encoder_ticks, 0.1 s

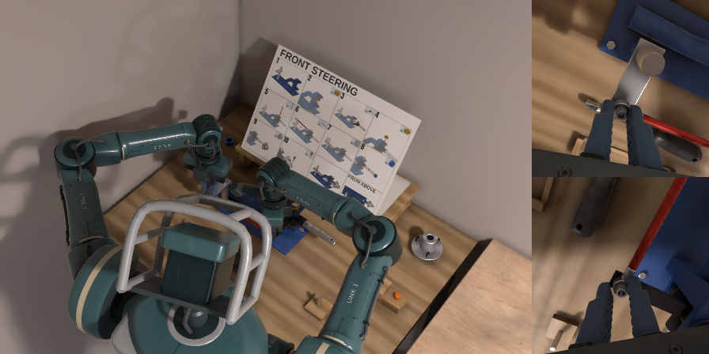R joints 104 1 -106 78 -73 78 -44, 456 63 115, 0 0 -100, 89 46 0, 17. L joints 101 49 -102 93 -83 85 43, 498 259 116, 0 0 -100, 0 -100 0, 15. Torso joints 375. Base. Camera -497 -378 1533, 59 28 -76, 46 -89 2
3230,2055,842,2931,1219,2938,1549,17,3192,2601,883,3102,1103,3020,2537,15,375,0,0,2048

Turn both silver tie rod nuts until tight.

3210,2060,871,2928,1192,2960,1217,17,3208,2599,861,3101,1114,3009,2870,15,374,0,0,2048
